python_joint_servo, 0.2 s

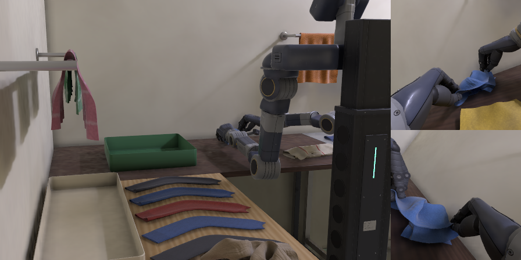R joints -11 57 -14 24 100 -25 -93, 757 88 43, 50 46 -73, 54 50 68, 0, tips 14 40 125, 20 51 126, 4 44 124, -13 47 122, -27 49 109. L joints 21 12 -23 83 11 -8 7, 647 192 32, 75 -17 -64, -66 -16 -74, 0, tips 15 -38 126, 21 -52 126, 4 -50 126, -12 -47 122, -28 -49 110. Torso joints 474. Base. Camera -1286 880 468, 95 -26 -19, -26 -96 0
right.servo_j([-0.200, 0.987, -0.245, 0.416, 1.747, -0.437, -1.622])
right.gripper.move(0.000)
right.move_thumb(0.014, 0.040, 0.125)
right.move_index(0.020, 0.051, 0.126)
right.move_middle(0.004, 0.044, 0.124)
right.move_ring(-0.013, 0.047, 0.122)
right.move_little(-0.027, 0.049, 0.109)
left.servo_j([0.374, 0.205, -0.403, 1.452, 0.187, -0.132, 0.124])
left.gripper.move(0.000)
left.move_thumb(0.015, -0.038, 0.126)
left.move_index(0.021, -0.052, 0.126)
left.move_middle(0.004, -0.050, 0.126)
left.move_ring(-0.012, -0.047, 0.122)
left.move_little(-0.028, -0.049, 0.110)
torso.move(0.474)
base.move(0.000, 0.000, 0.000)

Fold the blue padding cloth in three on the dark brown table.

right.servo_j([-0.171, 0.969, -0.324, 0.489, 1.663, -0.404, -1.453])
right.move_thumb(0.017, 0.059, 0.117)
right.move_index(0.019, 0.038, 0.121)
right.move_middle(0.005, 0.042, 0.123)
right.move_ring(-0.013, 0.048, 0.122)
right.move_little(-0.028, 0.049, 0.109)
left.servo_j([0.402, 0.220, -0.428, 1.473, 0.219, -0.185, 0.109])
left.move_thumb(0.017, -0.061, 0.117)
left.move_index(0.020, -0.038, 0.121)
left.move_middle(0.005, -0.045, 0.123)
left.move_ring(-0.012, -0.048, 0.122)
